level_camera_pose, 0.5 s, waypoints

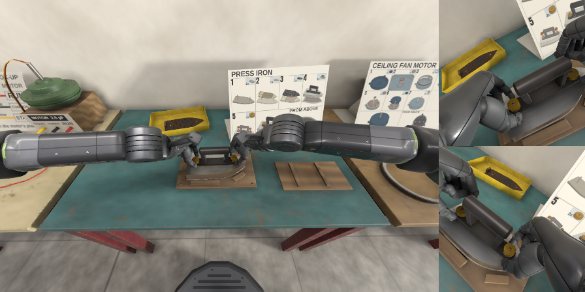R 54 412 325, -26 96 -11, -33 1 94, 15, tips 15 25 124, 15 69 125, 6 43 67, -9 40 61, -22 40 55. L -84 410 317, 29 96 -1, -2 -1 -100, 15, tips 15 -26 124, 16 -69 125, 6 -43 71, -9 -40 62, -22 -39 56. Base. Head 0 37. Camera 480, 0 73 68, 100 0 0
R514603331474596489467501594015t500500500i500500500m500500500r500500500l500500500 L479603329529596499498499400015t500500500i500500500m500500500r500500500l500500500 B500500500 E500500

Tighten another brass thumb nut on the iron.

R514603332482596477422500562011t500504500i500499500m500500507r499500504l501499504 L480602329518596523578500437008t500496500i500505500m500499503r499500504l501500503
